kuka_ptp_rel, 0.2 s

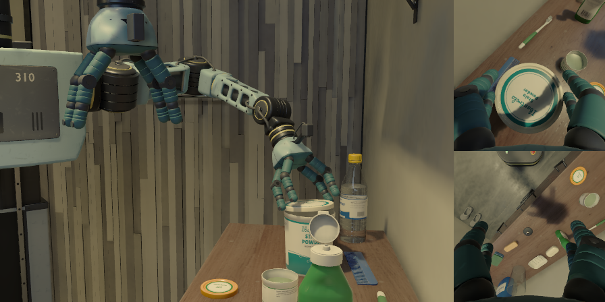R joints 117 -14 -99 39 -61 100 144, 498 87 340, 0 0 -100, 0 100 0, 112, tips 19 -66 131, 19 66 131, -19 66 131, -19 -66 131. L joints 72 118 -88 116 -80 33 -103, 408 515 155, 64 -7 -76, -10 -99 0, 90, tips 19 55 132, 19 -52 133, -19 -61 131, -19 61 131. Torso joints 691. Camera 1068 -141 372, -82 56 -13, 56 83 0

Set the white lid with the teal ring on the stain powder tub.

L: PTP_REL {A1 -0.27, A2 -1.17, A3 0.37, A4 -0.75, A5 -0.55, A6 0.01, A7 0.81}
L: GRIP(90.0)
